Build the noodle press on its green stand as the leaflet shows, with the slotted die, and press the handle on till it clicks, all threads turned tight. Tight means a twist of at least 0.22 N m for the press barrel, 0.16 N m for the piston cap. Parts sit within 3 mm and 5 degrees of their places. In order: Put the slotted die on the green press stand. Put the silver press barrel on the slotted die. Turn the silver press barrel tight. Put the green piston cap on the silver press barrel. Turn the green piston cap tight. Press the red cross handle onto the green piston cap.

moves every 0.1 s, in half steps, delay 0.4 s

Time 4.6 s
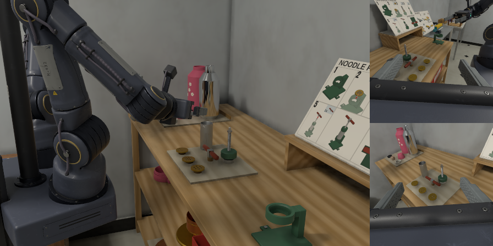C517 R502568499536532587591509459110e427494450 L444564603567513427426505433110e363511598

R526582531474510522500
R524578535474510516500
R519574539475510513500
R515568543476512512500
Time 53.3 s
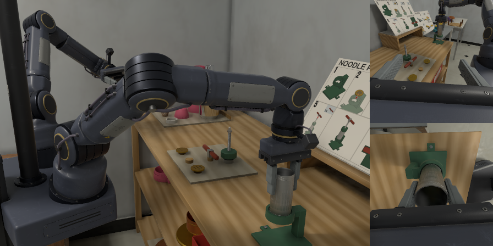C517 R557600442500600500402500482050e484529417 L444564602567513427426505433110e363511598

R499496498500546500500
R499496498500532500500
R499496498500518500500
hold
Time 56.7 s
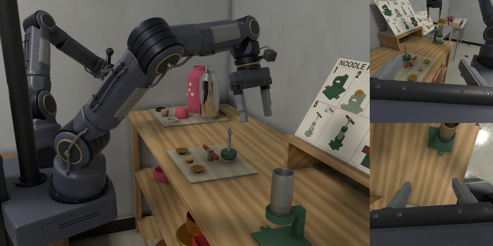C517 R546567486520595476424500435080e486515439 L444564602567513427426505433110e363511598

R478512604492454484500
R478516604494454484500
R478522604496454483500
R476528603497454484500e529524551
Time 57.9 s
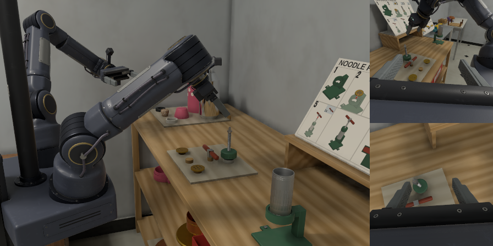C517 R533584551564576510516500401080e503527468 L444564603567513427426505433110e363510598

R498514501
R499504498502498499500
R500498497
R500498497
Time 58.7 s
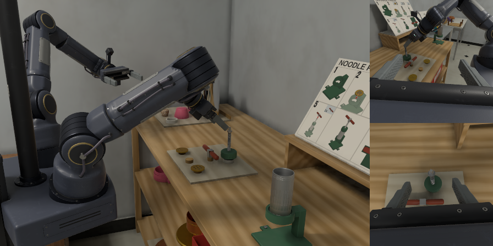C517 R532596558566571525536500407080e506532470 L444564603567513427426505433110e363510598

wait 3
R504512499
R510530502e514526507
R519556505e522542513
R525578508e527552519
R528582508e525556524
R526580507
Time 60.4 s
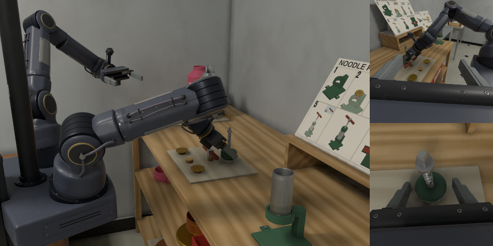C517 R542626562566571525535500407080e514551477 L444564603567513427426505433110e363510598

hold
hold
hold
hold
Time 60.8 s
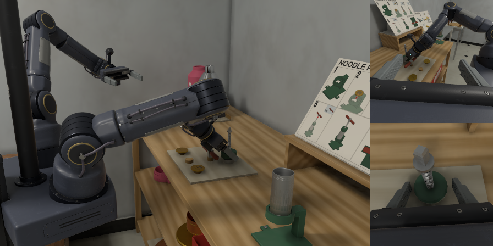C517 R542626562566571525536500407080e514552477 L444564603567513427426505433110e363511598

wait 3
R500490497500502500500
R499480496
R499462490500506500500
R502444480500510500500
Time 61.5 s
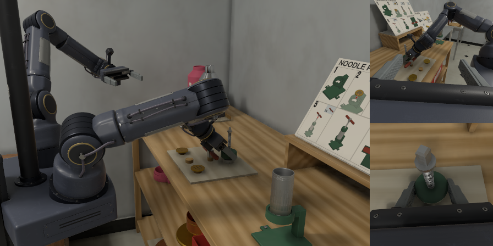C517 R542626562566571525536500407058e514552477 L444564603567513427426505433110e363511598

R505426465502516499500
R507420450502520499500e483454470
R509422433500524500500e481452459
R513430422500524500500e477452451
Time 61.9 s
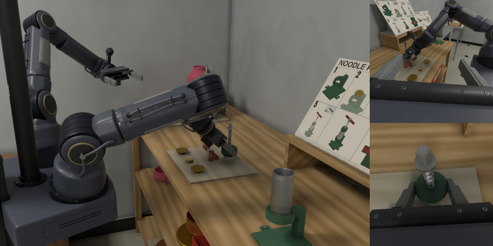C517 R542619560567571522531500405058e513547475 L444564603567513426426505433110e363511598

R514436410500524500500e474452444
R514442405500526500500
R513450400500526500500
R514454398500526500500
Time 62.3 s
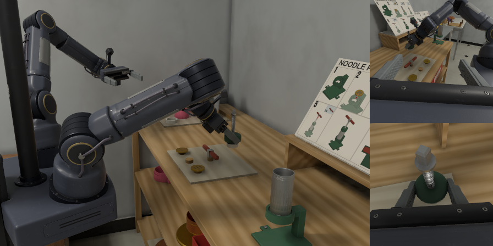C517 R544603547570571511516500401058e508536466 L444564603567513426426505433110e363510598

R514458392499526498500
R514462395497524500500e454466445
R516464391498526501500e450468446
R514468389500526500500e443464451
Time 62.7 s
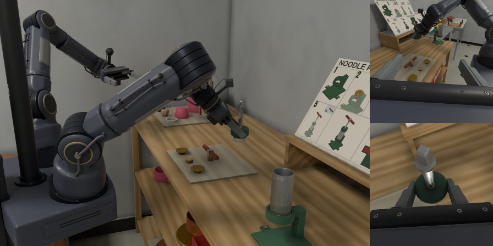C517 R548592525571571498496501400058e500525452 L444564603567513426426505433110e363510598

R513470390500526500500e441462458
R513472390500526500500e441466466
R514474389500526500500e440468472
R513478390499524498500
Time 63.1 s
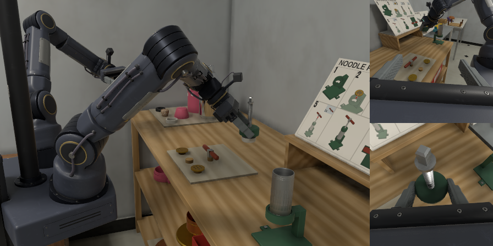C517 R551584502569571484477500403058e488517440 L444564603567513426426505433110e363511598

R513480388499526498500
R513484385500526500500
R512490386500526500500
R512494389499524498500
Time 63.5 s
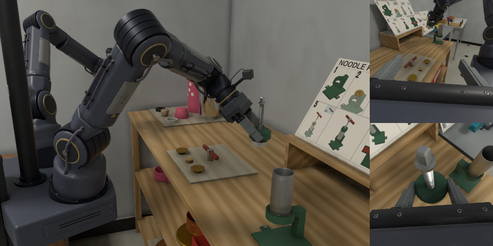C517 R554579478564571472460500409058e475509434 L444564602567513426426505433110e363511598

R510500403499522498500e487498490
R507504418500520500500
R504508442500514500500
R502508467500508500500
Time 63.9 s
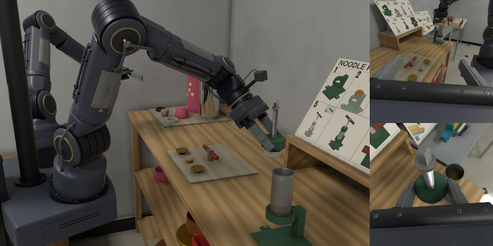C517 R557578454558571460443500418058e466505434 L444564603567513426426505433110e363511598

R500504484
hold
hold
hold
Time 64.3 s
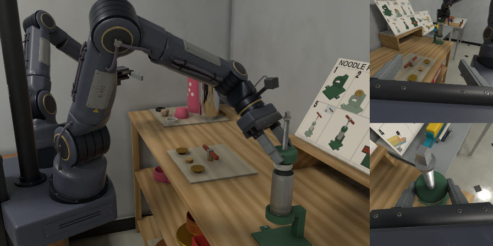C517 R558579440553571454434500425058e465505432 L444564602567513427426505433110e363511598

hold
hold
R497496503
hold
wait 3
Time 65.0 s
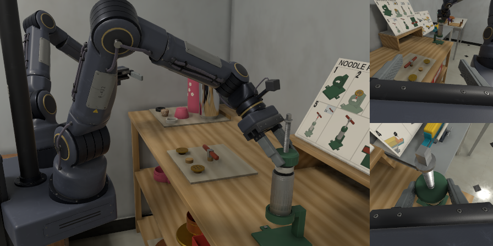C517 R559580440553571454434500425058e465506432 L444564602567513427426505433110e363511598

R499502498499500498500
R499506498
R499508498
R496508498
R496508498
R497508500
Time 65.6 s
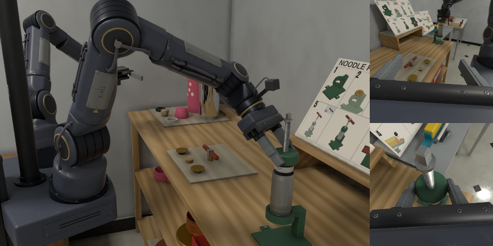C517 R559580440553571453434500425058e466506431 L444564602567513427426505433110e363511598

R499508498
R499508498
R497508500
R497508500
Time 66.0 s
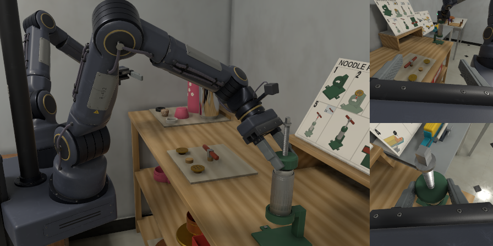C517 R558582440553570453434500425058e467507431 L444564602567513427426505433110e363511598

R497508500
R499506498
R499506498
R498508501
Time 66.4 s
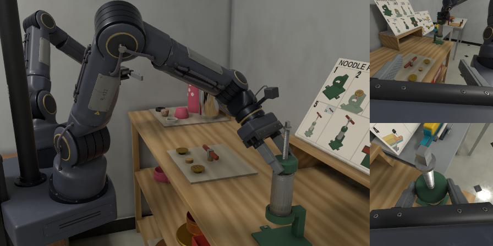C517 R558585440553571453434500425058e468508430 L444564602567513427426505433110e363511598

R497508500
R497508500
R499508498
R499508498
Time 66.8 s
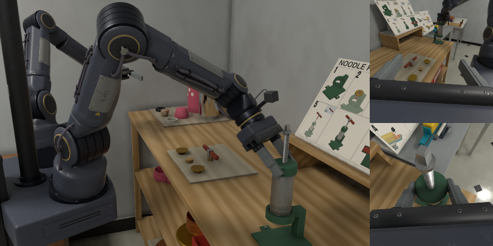C517 R558587440553570453434500425058e469509430 L444564602567513427426505433110e363511598

R499498498
hold
hold
hold
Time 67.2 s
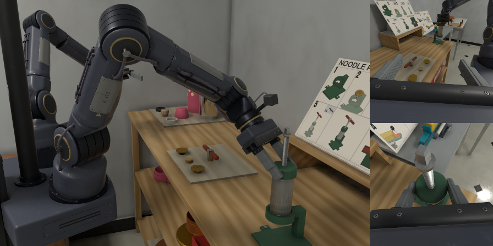C517 R558588440553570453434500425058e470509429 L444564602567513427426506433110e363511598

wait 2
R499498498500506500500
R497498497500514500500
R497498497500522500500
R496498498500528500500
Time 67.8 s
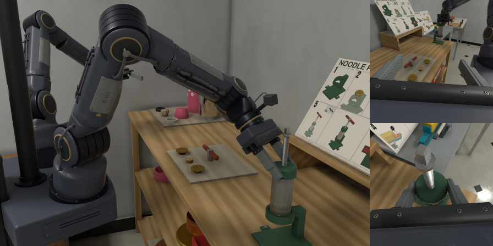C517 R558588440553570453434500425058e470509429 L444564603567513427426505433110e363511598

R496498498500532500500
R496498498500532500500
R496498498500524500500
R497498497500518500500
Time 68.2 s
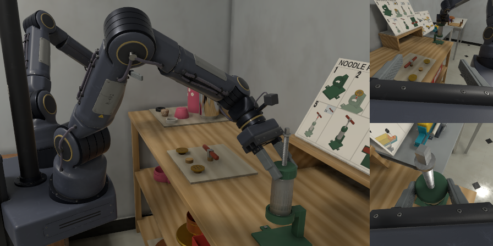C517 R558588440547570447425500434058e475512430 L444564603567513427426505433110e363511598

hold
R499498498
hold
hold
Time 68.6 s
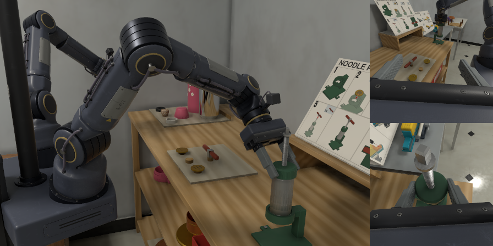C517 R558588440535570438413500450058e482516431 L444564602567513427426505433110e363511598

hold
R499498498500500500517
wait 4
R497500500
hold
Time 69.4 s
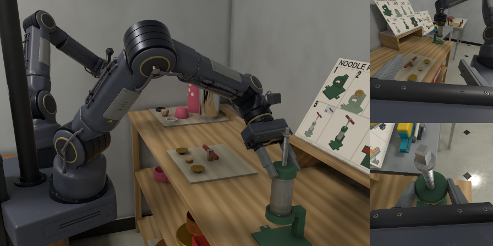C517 R558588440533570437412500453058e482516431 L444564603567513427426505433110e363511598

R497496500503492500500
R500492500504480502500
R500488500504464502500
R500484503505448503500e433462491
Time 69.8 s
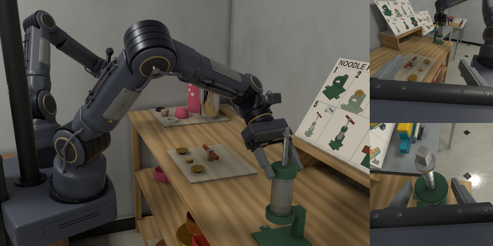C517 R558588440533570437412500453075e482516431 L444564602567513427426505433110e363511598

R500480503506436508500e414452504
R498478504508428509500e408446524
R499478506505436506500
R498482504504446505500
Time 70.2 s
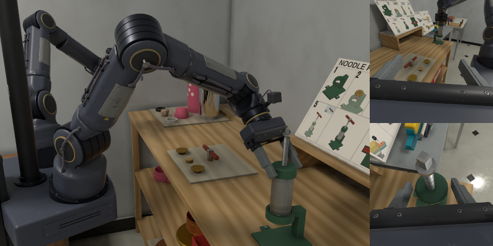C517 R558586440544572447423500436075e472510429 L444564602567513426426505433110e363511598

R498486504502452506500
R498484501502454506460
R500486500499454506460e485498492
R501486502499454506460e490516454
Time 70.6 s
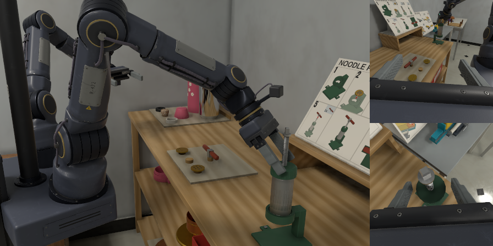C517 R558582441559578478466500406075e456500435 L444564603567513426426505433110e363511598

R497486500501454507463e490532422
R496480501501440507500e493560386
R496478501498428510500e510598359
R497478503495422509500e535622367
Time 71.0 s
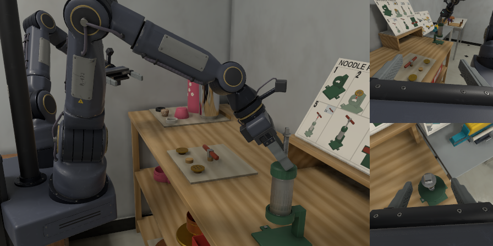C517 R558580442560580496495499400064e452500434 L444564603567513426426505433110e363511598

R498480501493422511500e555610410
R496482501491422510500e568580459
R494480502488420510500e575558490
R494480502485422510500e580540512
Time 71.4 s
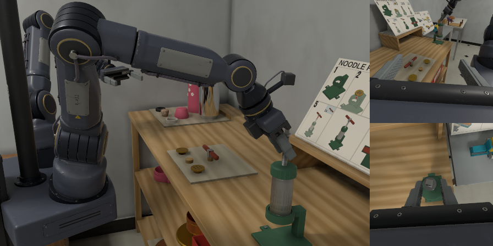C517 R558575442550583522541500409034e454519407 L444564602567513426426505433110e363511598

R493480501484420508500e581530526
R493482501482420507500e577516540
R493482498481422503486e567504549
R494480499479422499500
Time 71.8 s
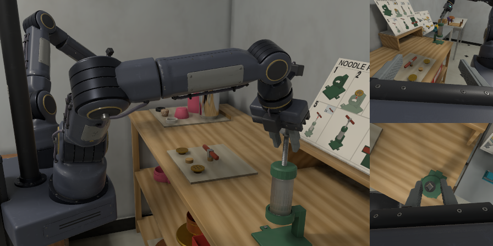C517 R558571442525589539585499447034e470533403 L444564602567513427426505433110e363511598

R495480497479422497500
R496484498481422495500e537488547
R496488498482422491500e519472544
R497488497483420488500e505468537
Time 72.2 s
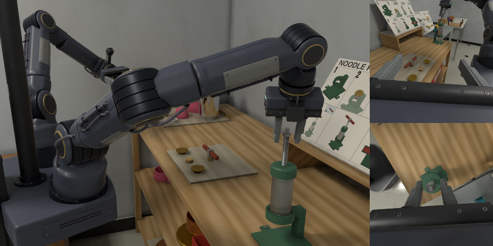C517 R557567442499594534600499505033e485535412 L444564602567513427426505433110e363511598

R496492495484420487500e496470527
R497494497488420486500e491478510
R499494498490422485500
R500496497493430485500
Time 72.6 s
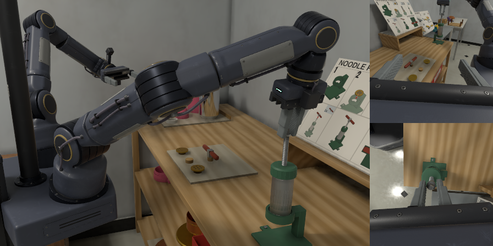C517 R557565442489598517580499559020e490531422 L444564602567513427426505433110e363511598

R499496498496442485500
R499496498497458490500
R499496498498474494500
R498498501500488497500
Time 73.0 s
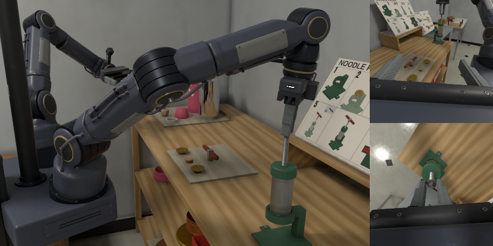C517 R557563442494600502534500594020e487527422 L444564602567513427426505433110e363511598

hold
hold
hold
R497498500500498500497
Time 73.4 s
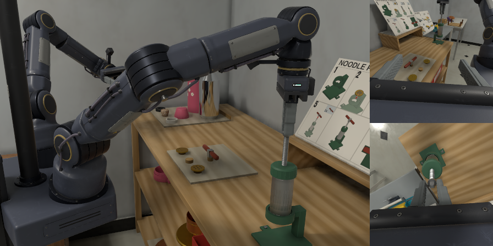C517 R557563441500600500507500600020e485526420 L444564602567513427426505433110e363511598

R497496500500498500480
hold
hold
hold
hold
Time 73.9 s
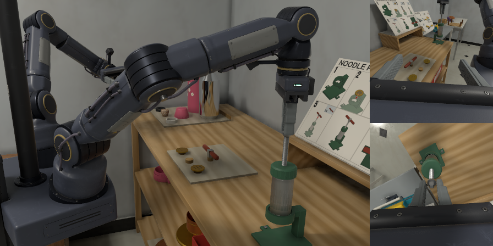C517 R557563442500600500505500600020e485526420 L444564602567513427426505433110e363511598

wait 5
R497498497
hold
hold
R497498497500546500500
R497500497500592500500
R497500497500608500500
R497500497500610500500
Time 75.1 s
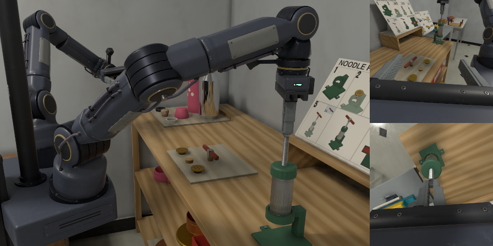C517 R557563442500600500505500600007e485526420 L444564603567513427426505433110e363511598

R497500497500612500500
R497500497500610500500
R497500497500612500500
R497500497500610500500
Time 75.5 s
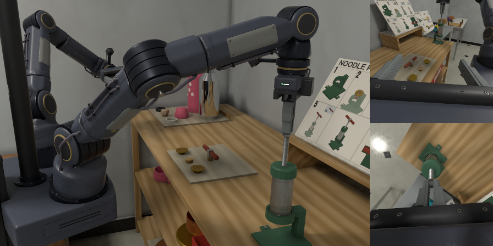C517 R557563442500600500563500577007e483523422 L444564602567513427426505433110e363511598

R497500497500610500500
R497500497500612500500
R497500497500612500500
R497500497500612500500
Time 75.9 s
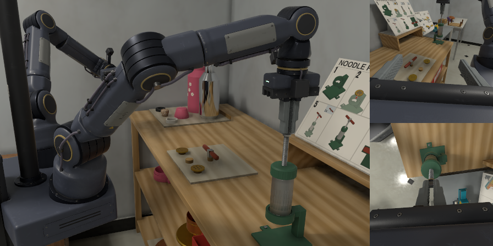C517 R557563442500600500600500506007e482520424 L444564603567513427426505433110e363511598

R497500497500610500500
R497498497498612501500
R497498497498610501500
R497498497500612500500
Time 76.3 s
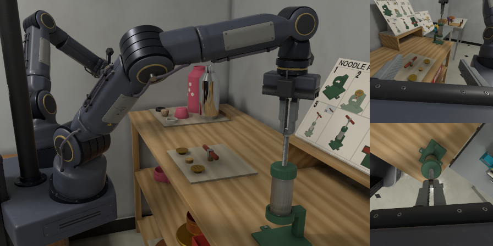C517 R557563442500600500572500431007e481517427 L444564602567513427426505433110e363511598

R497498497500610500500
R497500497500608500500
R497500497500610500500
R497498497500610500500
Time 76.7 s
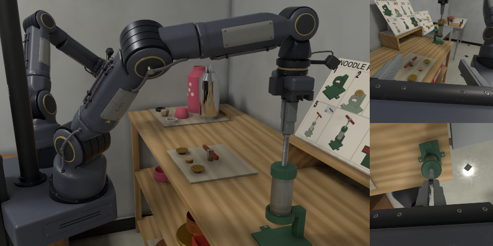C517 R557563442500600500498500400007e480515430 L444564603567513427426505433110e363511598

R497498497498612501500
R497498497498608501500e502498506
R497498497500612500500
R497500497500610500500
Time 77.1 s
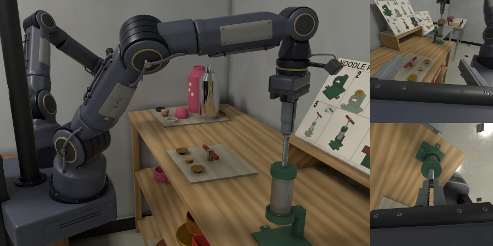C517 R557563442500600501425500434007e479513432 L444564603567513427426505433110e363511598

R497500497500610500500
R497498497500610500500
R497498497500608500500
R497498497500604500511
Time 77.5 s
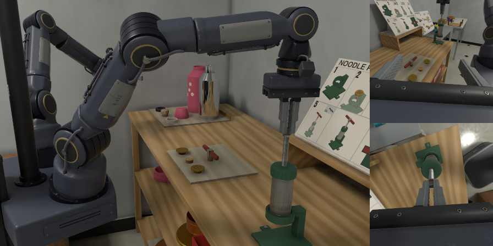C517 R557563442500600501402500520007e479512434 L444564603567513427426505433110e363510598

R497498497500566500500
hold
hold
hold
